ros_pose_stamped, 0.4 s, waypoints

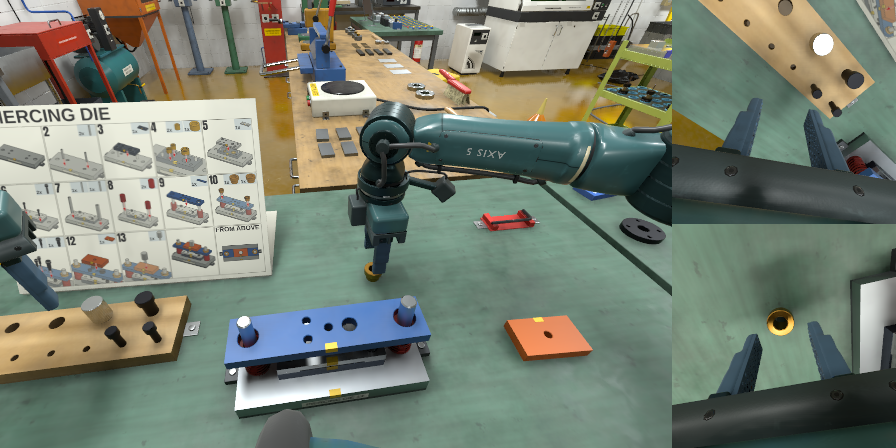R 457 -125 64, 0 0 -100, -100 0 0, 48. L 347 297 150, 1 1 -100, 49 -87 0, 44. Base. Head -8 40. Camera 114 -12 427, 76 -11 -64, -14 -99 0
right_pose: {position: {x: 0.4568, y: -0.1253, z: 0.0637}, orientation: {x: 0.709, y: -0.705, z: -0.001, w: 0.001}}
right_gripper: {position: 0.0479}
left_pose: {position: {x: 0.3471, y: 0.2973, z: 0.1503}, orientation: {x: -0.967, y: -0.253, z: -0.004, w: 0.002}}
left_gripper: {position: 0.0439}
base: {forward: 0.0000, left: 0.0000, turn_left: 0.000}
head: {pan: -0.140, tilt: 0.698}

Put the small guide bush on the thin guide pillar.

right_pose: {position: {x: 0.4603, y: -0.1258, z: 0.0281}, orientation: {x: 0.712, y: -0.702, z: 0.002, w: -0.001}}
left_pose: {position: {x: 0.3469, y: 0.2974, z: 0.1504}, orientation: {x: -0.967, y: -0.253, z: -0.005, w: 0.003}}
base: {forward: -0.0002, left: -0.0001, turn_left: 0.000}
head: {pan: -0.138, tilt: 0.699}
